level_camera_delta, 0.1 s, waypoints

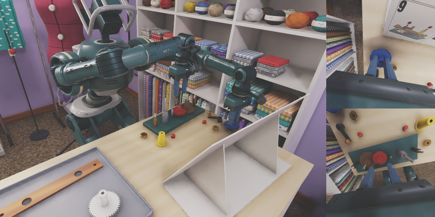R 89 387 801, -1 100 0, -74 -1 -68, 38. L 311 475 716, -1 100 -1, -83 -1 -56, 19. Base. Camera 520, 2 51 86, 100 -4 0

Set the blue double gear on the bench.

R503509501500497499500 L499505499500499500481 B500500500
